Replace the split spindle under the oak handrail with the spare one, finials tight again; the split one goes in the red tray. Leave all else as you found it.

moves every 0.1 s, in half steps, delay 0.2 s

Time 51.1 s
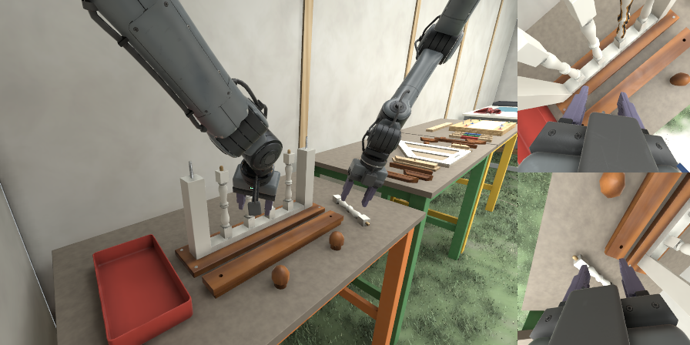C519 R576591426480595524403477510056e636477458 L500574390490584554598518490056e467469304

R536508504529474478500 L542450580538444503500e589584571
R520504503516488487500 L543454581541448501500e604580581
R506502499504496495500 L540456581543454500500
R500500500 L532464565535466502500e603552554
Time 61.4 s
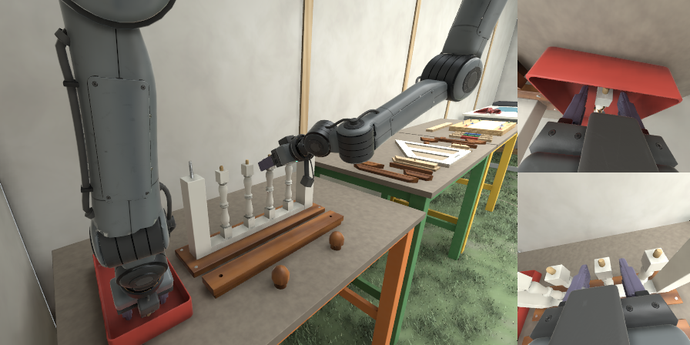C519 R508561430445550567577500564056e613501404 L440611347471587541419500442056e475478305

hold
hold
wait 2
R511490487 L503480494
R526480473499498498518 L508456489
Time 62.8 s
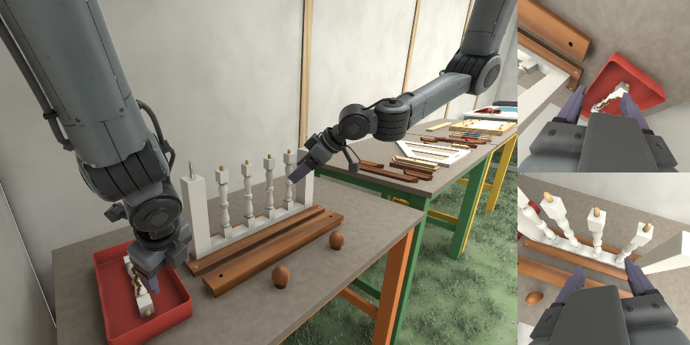C519 R530566421445575537535481592074e638498421 L458590349488592537454528416073e464457290

R554570508488436473500 L564510543492436446500
R553578511487432475500 L563518546487434446500
R551582511485430481500 L559524548481434447500
R552582513483432484500 L558528551479434448500e517546559
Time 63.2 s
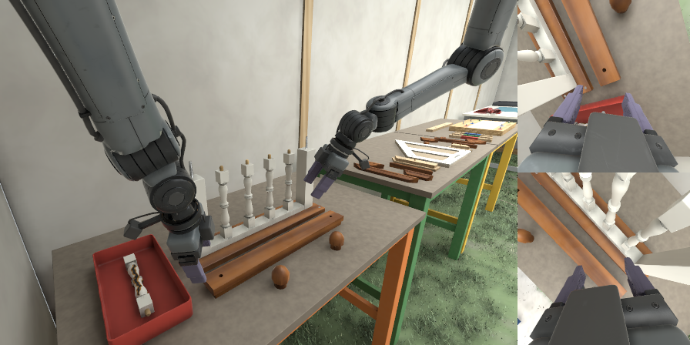C519 R541580422453588506484485598074e647492432 L472592358510594533513531406074e464461294

R544566511484444490500 L547524543480446458500e517540554
R529546507486458496500 L532518531482462471500
R514526501492478497500 L518510513489478483500
hold
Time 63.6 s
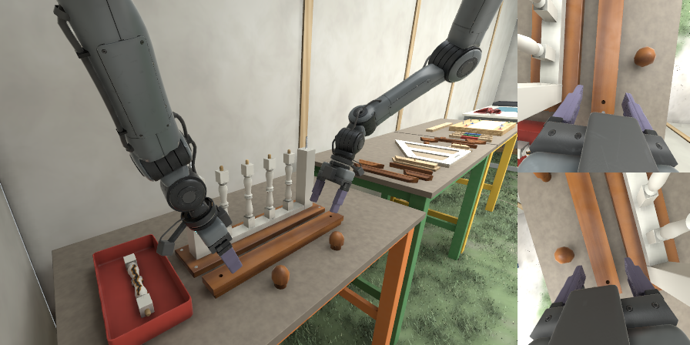C519 R551596425465591477441498581074e639489441 L483597368529591528559506420074e468470305

R501502497499498498500
R500500500
hold
hold
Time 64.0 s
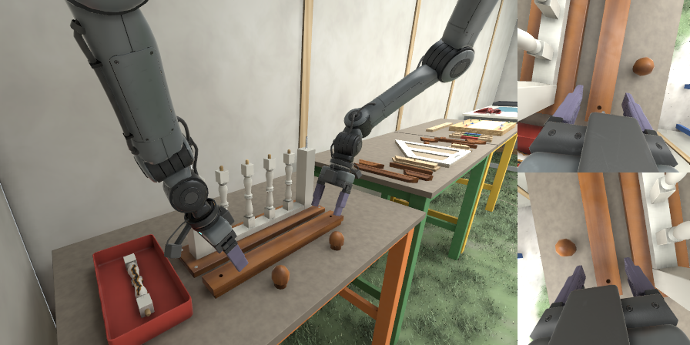C519 R552598425468591473436500577074e635489442 L485598369532591527564500423074e469473307

L500500500
hold
R499502498 L501502502
R495512496 L505512504
R492524493 L508524507
R488538490 L515538510
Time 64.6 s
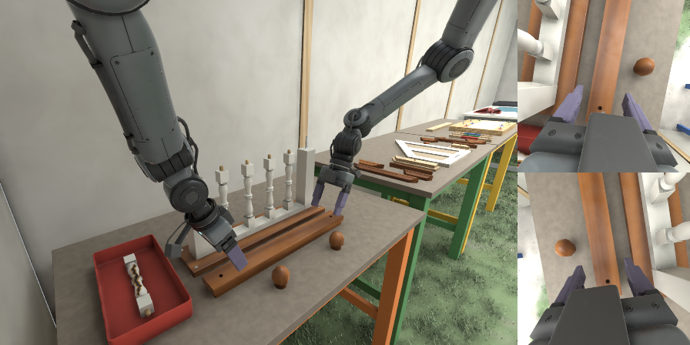C519 R552598425468591473436500577074e635489442 L485598369532591527564500423074e470473307

R484546486 L518546513
R486542487 L515542512
R488532490 L512532510
R494518497 L507518505
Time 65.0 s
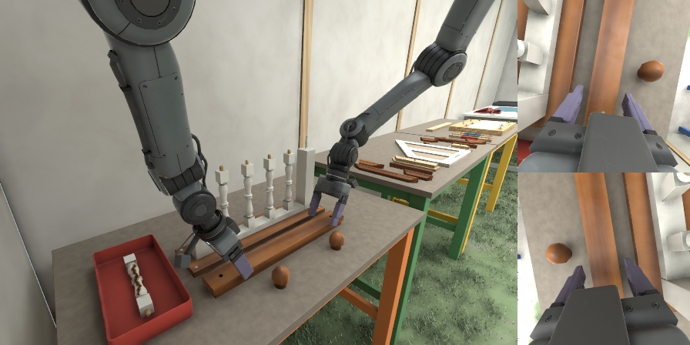C519 R549607422468591472436501577074e628492438 L488607372532591527564500423074e474478313

R497506499
L499502498
R498498501500500500460 L500500500500500500460
R500498500500500500460 L500500500500500500460
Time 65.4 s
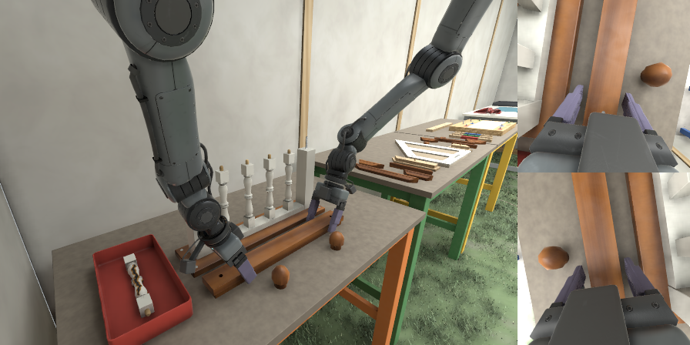C519 R548610421468591473436500577074e623493435 L489610373532591527564500423074e477481317

R500500500500502500460 L500500500500500500460
R500502500500502500460
R500500500500500500460
R500500500500500500490 L500500500500500500460
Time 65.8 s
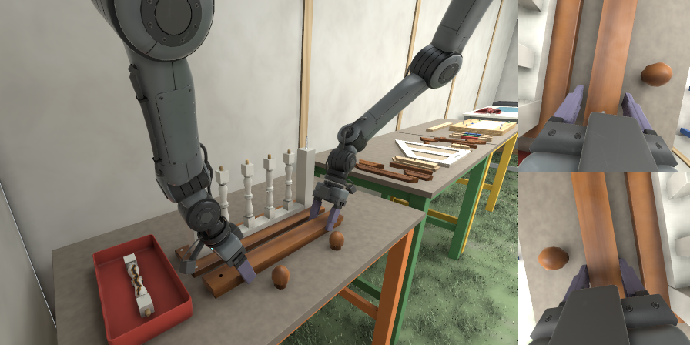C519 R548610421468591473436500577054e623493435 L489610373532591527564500423066e477481317

R500500500500500500490 L500500500500500500490
R500500500500500500490 L500500500500500500490
L500500500500500500490
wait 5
R500480500 L500480500
R500456500 L500454500
R496426502e549482537 L496424502
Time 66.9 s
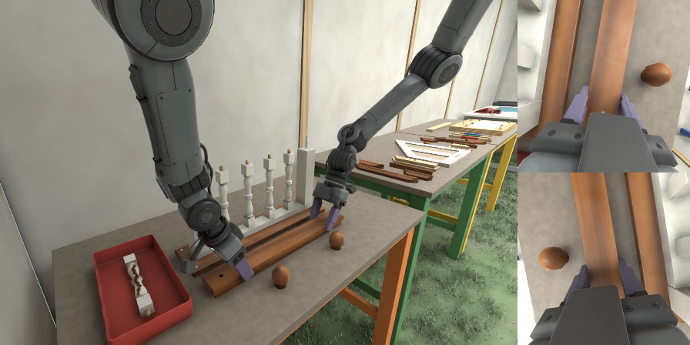C519 R548610421468591473436500577054e623493435 L489610373532591527564500423054e477481317

R497404504e555474544 L497404504
R496392505 L497392506
R496388505 L497388506
R496388505 L496386505
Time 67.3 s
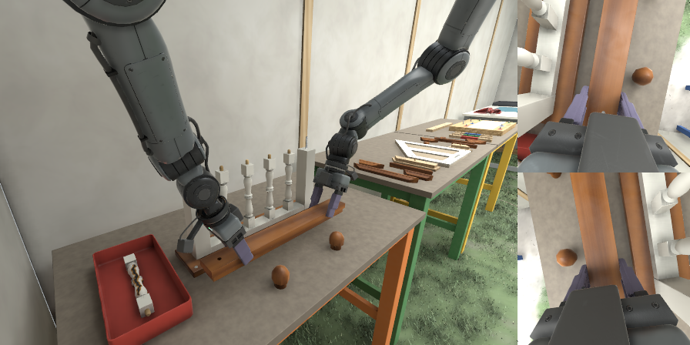C519 R548595421468591473436500577054e633490442 L489595373531591527564501423054e469473307

R496386505 L496386505e467436468
R496388505 L497388506
R495388507 L497388506
R496388505 L497388506
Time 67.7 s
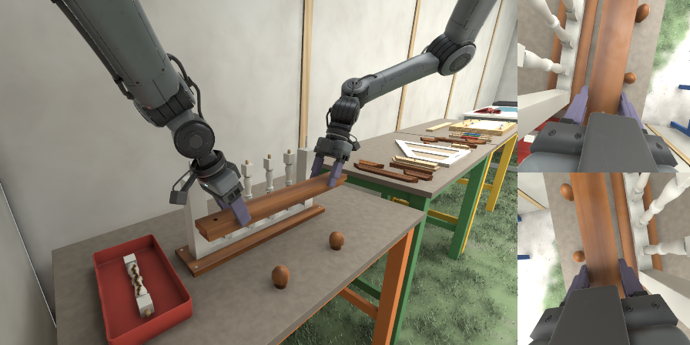C519 R547571422468591474436500577054e640484449 L489571374531591526564501423054e462459298

R493392508 L494392510
R482402525 L482402525
R469416544 L470418545
R455446564e460462539 L455448564
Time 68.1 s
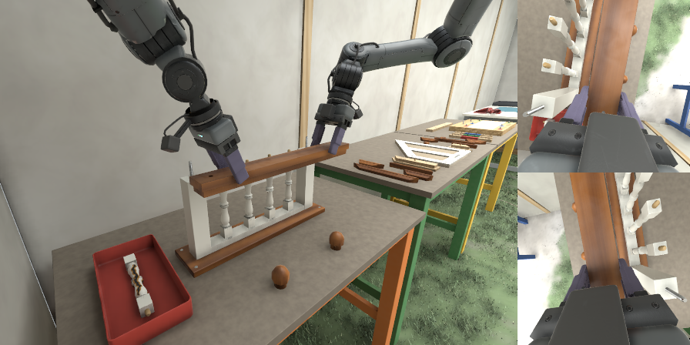C519 R547546423468591474436500577054e641478456 L488546375531591527564501423054e458447292

R445478576e455460539 L445478576
R445496581e453472527 L445496581
R449504574e456484514 L447504575
R464516548 L465516550
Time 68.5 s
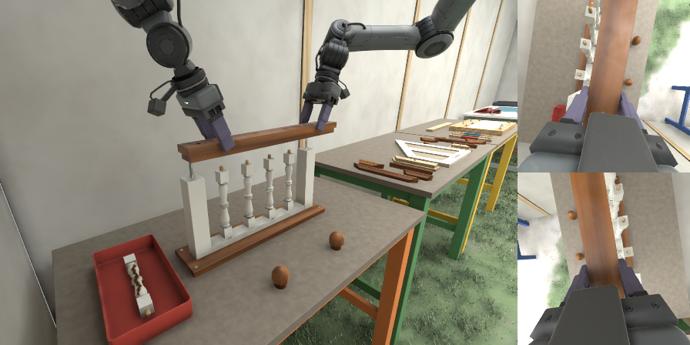C519 R538535436468591473436500577054e632470464 L479535387532591527564500423054e455446300

R484526522 L484526522
R496522502 L498522501500500500500
hold
L498498501
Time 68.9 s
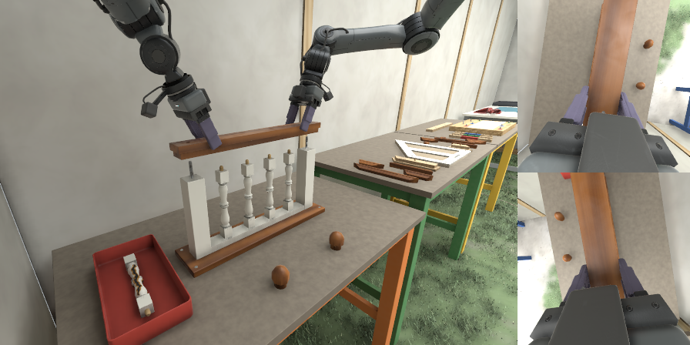C519 R530538447468591473436500577054e625469465 L471538399532591527564500423054e455450311

hold
hold
hold
hold
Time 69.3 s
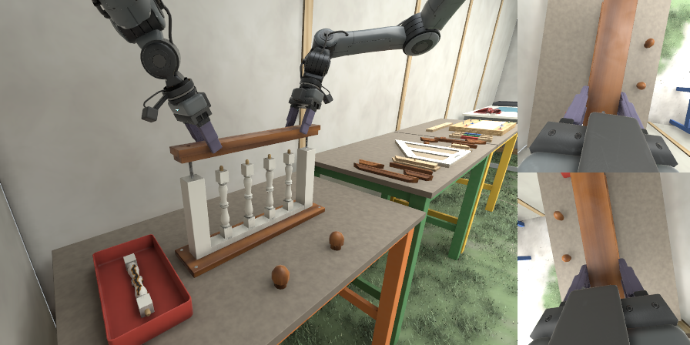C519 R530539447468591473436500577054e625469465 L471539398532591527564500423054e455450311

R498498501
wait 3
R498500501 L499500503
R498502501 L499502503
R498504501 L501504502
R499508498 L501508502
R499510498 L500510500
R499508498 L501508502
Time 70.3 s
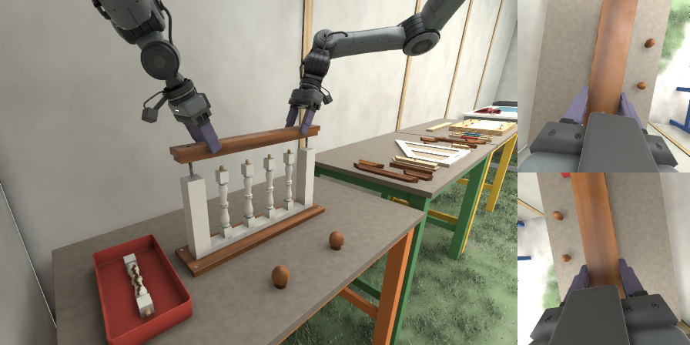C519 R530540447468591473436500577054e625469465 L471540399532591527564500423054e455451311

L501504502
R498500501
hold
hold
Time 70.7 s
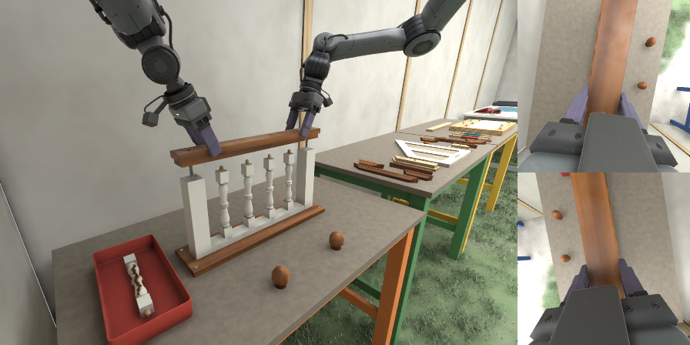C519 R530542447468591473436500577054e625470464 L471542399532591526564500423054e455451312

R500506500 L501508502
R499518498 L501518502
R499524498 L500526500
R497526499 L500526500
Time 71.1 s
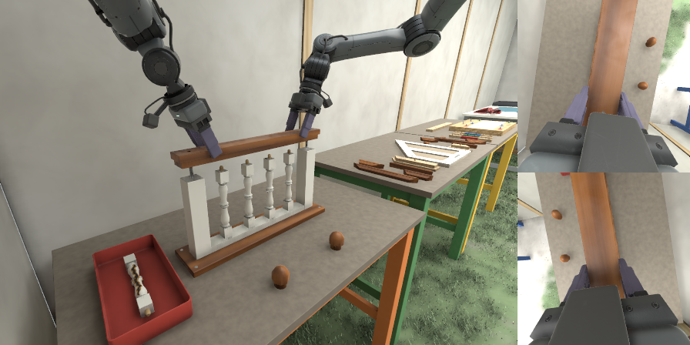C519 R530543447468591473436500577054e625470464 L471543399532591527564500423054e455452312

R497524499 L500524500
R499520498 L500520500
R500516500 L501516502
R498512501 L501512502
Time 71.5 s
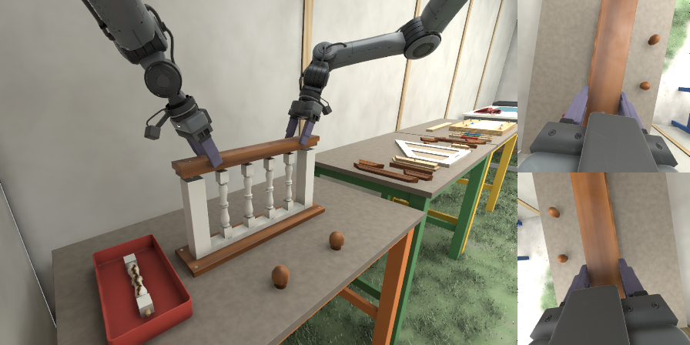C519 R530549447468591473436500577054e624472463 L471549398532591527564500423054e456454313

R498506501 L501506502
hold
hold
R499502498500500500520 L501502502500500500520
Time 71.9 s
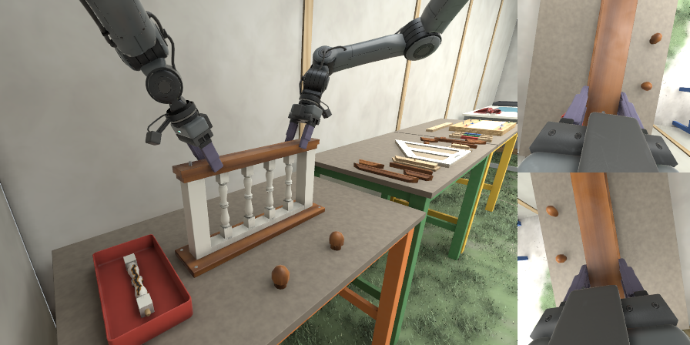C519 R530551447468591473436500577054e624473462 L471551399532591527564500423054e457455314

hold
hold
hold
hold
R501500502
